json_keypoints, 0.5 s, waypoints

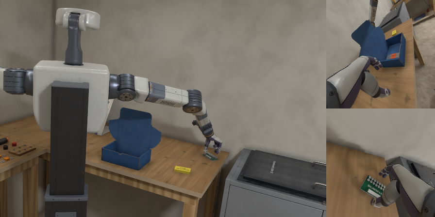R 396 -802 882, 0 0 -100, 40 -92 0, 76, tips 15 1 125, 24 92 126, 6 92 125, -10 40 66, -22 39 60. L 411 -75 978, 1 -21 -98, -1 98 -21, 70, tips 15 -5 125, 24 -89 125, 6 -89 125, -10 -40 66, -21 -39 60. Base. Camera -1389 -64 1630, 94 -22 -26, -20 -97 10
{"right": {"points": [395.9, -802.7, 1002.2, 377.3, -758.2, 882.2, 415.3, -846.5, 882.1], "thumb": [14.9, 0.8, 124.6], "index": [23.8, 91.9, 125.5], "middle": [6.3, 92.1, 125.4], "ring": [-10.2, 40.2, 65.9], "little": [-21.8, 38.8, 59.6]}, "left": {"points": [410.6, -49.8, 1095.4, 411.0, -30.8, 968.7, 411.6, -118.4, 987.3], "thumb": [14.9, -4.5, 124.7], "index": [23.9, -89.3, 125.3], "middle": [6.4, -88.9, 125.2], "ring": [-9.8, -40.2, 65.9], "little": [-21.0, -39.0, 59.5]}, "base": [0.0, 0.0, 0.000]}

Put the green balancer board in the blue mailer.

{"right": {"points": [395.1, -802.1, 985.2, 376.6, -757.9, 865.2, 414.5, -846.1, 865.3], "thumb": [15.0, 0.9, 124.6], "index": [23.8, 91.8, 125.5], "middle": [6.2, 92.2, 125.4], "ring": [-10.3, 40.3, 65.6], "little": [-21.3, 39.3, 59.3]}, "left": {"points": [410.4, -49.1, 1095.7, 410.8, -30.1, 969.0, 411.4, -117.8, 987.6], "thumb": [15.0, -4.6, 124.7], "index": [23.8, -89.6, 125.3], "middle": [6.4, -89.1, 125.2], "ring": [-9.9, -40.3, 65.7], "little": [-20.7, -38.9, 59.6]}, "base": [0.1, 0.2, 0.000]}
